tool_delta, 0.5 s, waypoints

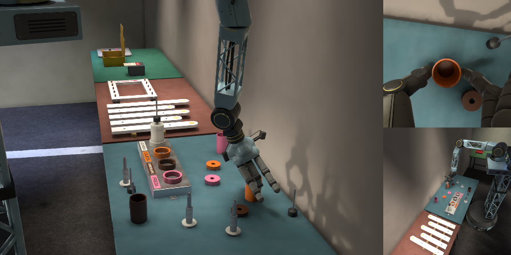R 218 718 1307, 38 92 11, 31 -2 -95, 53, tips 0 -41 176, 30 125 157, 0 36 178, -30 122 160. Camera 1576, 0 37 93, 100 -1 0

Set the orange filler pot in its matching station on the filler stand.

R494488479501500500481t500516497i500490508m500477494r500491508
